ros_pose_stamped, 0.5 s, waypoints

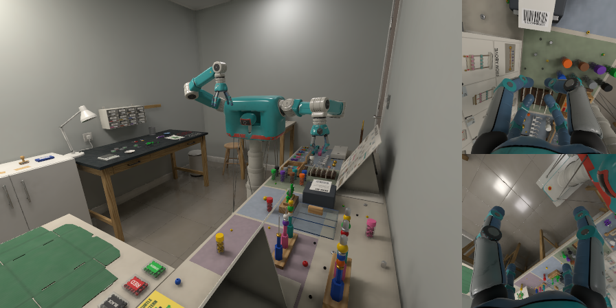R 350 -60 398, 0 0 -100, 0 100 0, 126, tips 0 -73 123, 72 0 123, 0 72 123, -72 0 123. L 439 554 188, 2 8 -100, 83 -56 -2, 28, tips 0 21 123, 21 0 123, 0 -21 123, -21 0 123. Base. Camera 1506 734 496, -80 -52 -29, -53 85 -5
right_pose: {position: {x: 0.3498, y: -0.0603, z: 0.3975}, orientation: {x: 0.000, y: -1.000, z: 0.000, w: 0.001}}
right_gripper: {position: 0.1261}
right_thumb: {thumb_x: 0.0000, thumb_y: -0.0726, thumb_z: 0.1232}
right_index: {index_x: 0.0724, index_y: 0.0000, index_z: 0.1233}
right_middle: {middle_x: 0.0000, middle_y: 0.0724, middle_z: 0.1233}
right_ring: {ring_x: -0.0724, ring_y: 0.0000, ring_z: 0.1233}
left_pose: {position: {x: 0.4394, y: 0.5544, z: 0.1876}, orientation: {x: -0.882, y: -0.469, z: -0.029, w: 0.029}}
left_gripper: {position: 0.0281}
left_thumb: {thumb_x: 0.0000, thumb_y: 0.0207, thumb_z: 0.1228}
left_index: {index_x: 0.0206, index_y: 0.0000, index_z: 0.1233}
left_middle: {middle_x: 0.0000, middle_y: -0.0208, middle_z: 0.1233}
left_ring: {ring_x: -0.0209, ring_y: 0.0000, ring_z: 0.1230}
base: {forward: 0.0000, left: 0.0000, turn_left: 0.000}

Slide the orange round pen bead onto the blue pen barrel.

right_pose: {position: {x: 0.3493, y: -0.0602, z: 0.3977}, orientation: {x: 0.000, y: -1.000, z: 0.000, w: 0.000}}
left_pose: {position: {x: 0.2747, y: 0.5608, z: 0.1166}, orientation: {x: -0.718, y: -0.696, z: -0.008, w: 0.010}}
left_gripper: {position: 0.0283}
left_thumb: {thumb_x: 0.0000, thumb_y: 0.0200, thumb_z: 0.1229}
left_index: {index_x: 0.0209, index_y: 0.0000, index_z: 0.1235}
left_middle: {middle_x: 0.0000, middle_y: -0.0207, middle_z: 0.1239}
left_ring: {ring_x: -0.0208, ring_y: 0.0000, ring_z: 0.1236}
base: {forward: 0.0003, left: 0.0000, turn_left: 0.000}
